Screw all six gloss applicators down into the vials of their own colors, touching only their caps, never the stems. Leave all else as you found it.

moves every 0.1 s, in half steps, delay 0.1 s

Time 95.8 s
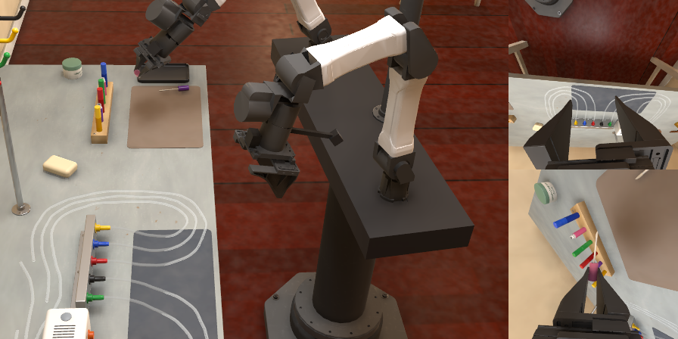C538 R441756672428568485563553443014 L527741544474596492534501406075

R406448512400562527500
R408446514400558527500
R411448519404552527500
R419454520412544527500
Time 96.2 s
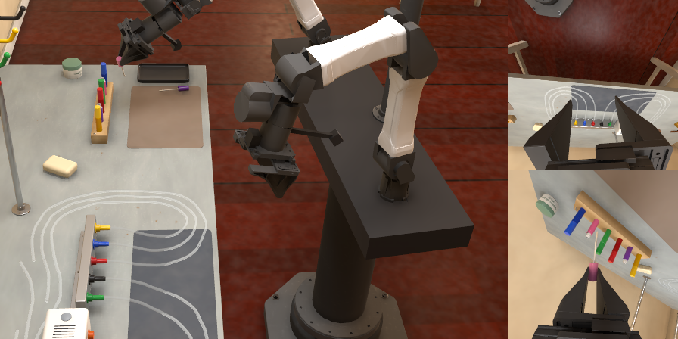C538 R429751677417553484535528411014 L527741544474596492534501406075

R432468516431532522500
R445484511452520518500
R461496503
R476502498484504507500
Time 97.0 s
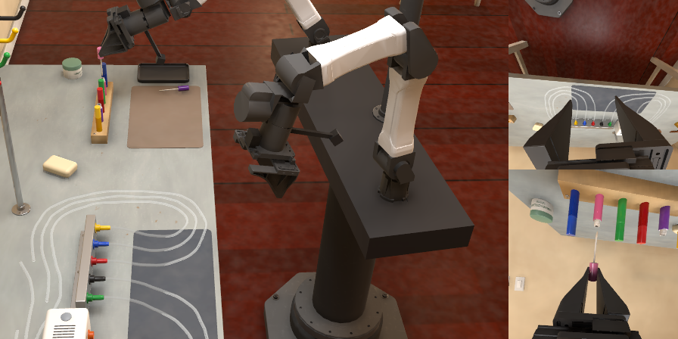C538 R416748682408537486513493401014 L527741544474596492534501406075

R495498503498502502500
R495502507498506502500
R496506509
R497510508498506502500
R497514506
R497518504
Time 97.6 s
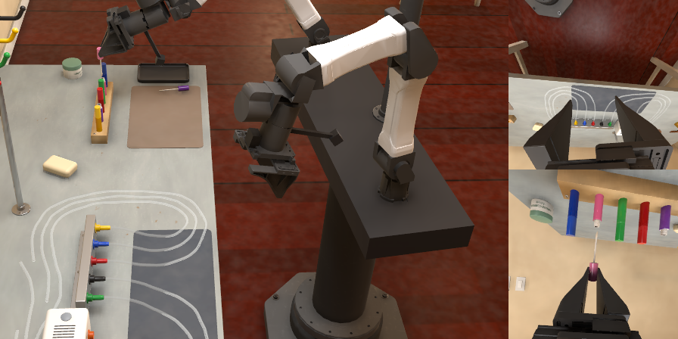C538 R416749683408536487511493401014 L527741544474596492534501406075

R498518502
R498516502
R498510502498504502500
hold
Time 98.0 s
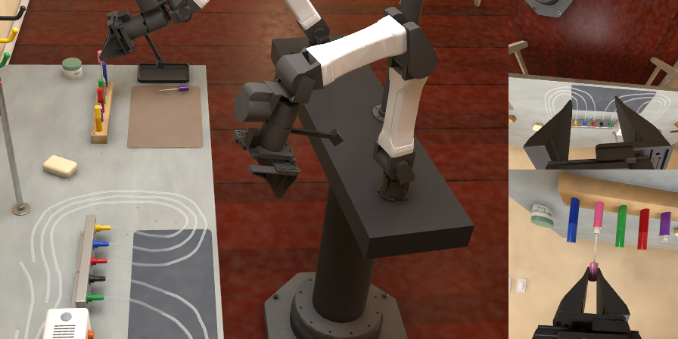C538 R417752683408537487511493401014 L527741544474596492534501406075

hold
hold
R496504501500502502500
R494508501499500504500
R492520499499498504500
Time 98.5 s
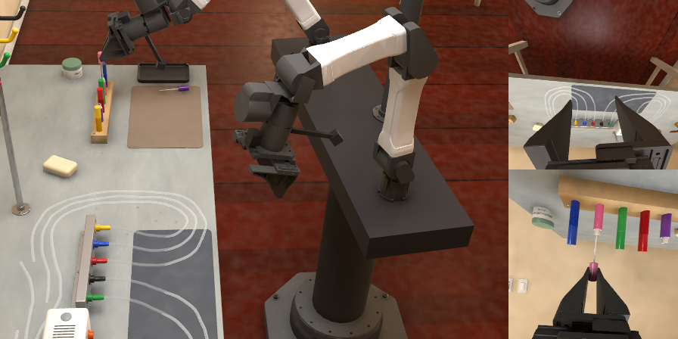C538 R417752683408537488510493401014 L527741544474596492534501406075

R494532497499496504500
R497542495501496504500
R497548495501494504500
R496546497
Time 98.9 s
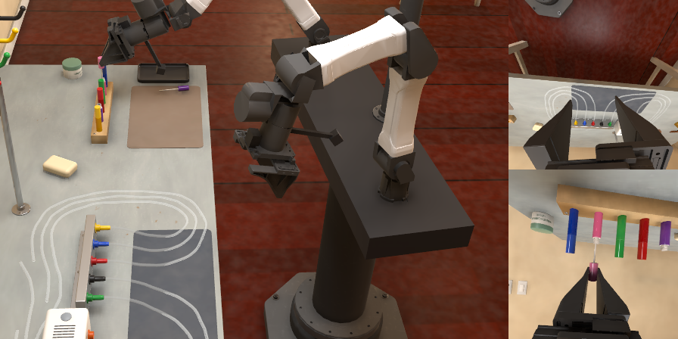C538 R416757683408537487511493401014 L527741544474596492534501406075

R496540499501496504500
R498528500
R498518498
R500512498500498502500
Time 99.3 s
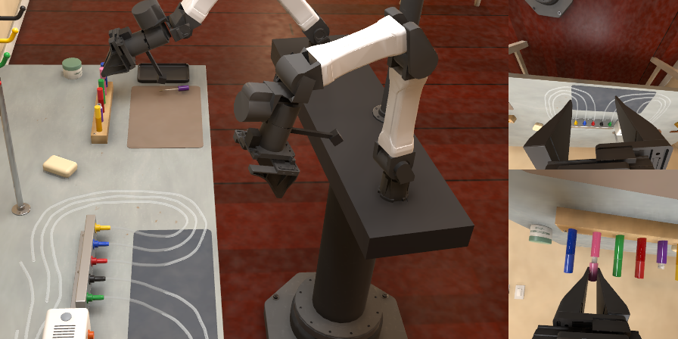C538 R417764683408537487512494401014 L527741544474596492534501406075

hold
hold
hold
R494510499502498498510
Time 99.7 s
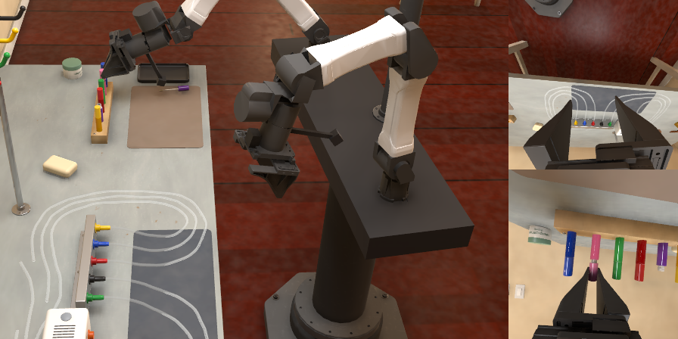C538 R417765683408536486512493401014 L527741544474596492534501406075

R486512498500498498506
R481512495500500498500
R479512490498504498500
R490512478
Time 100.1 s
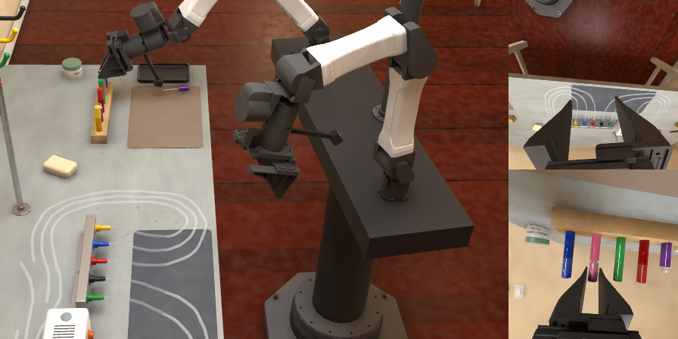C538 R414765682408535486512493401020 L527741544474596492534501406075

R499510471498504498500
R511502472498502502500
R520494477495498503500
R519494493495492503500
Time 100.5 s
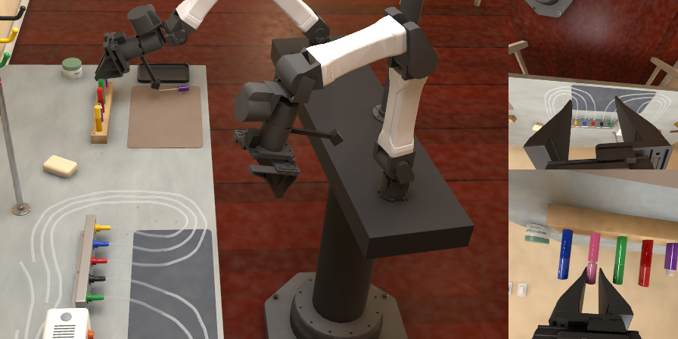C538 R413766681407535490509495401021 L527741544474596492534501406075

R514494513496486501500
R504496533498486500500
R495496548
R489500539500492498500
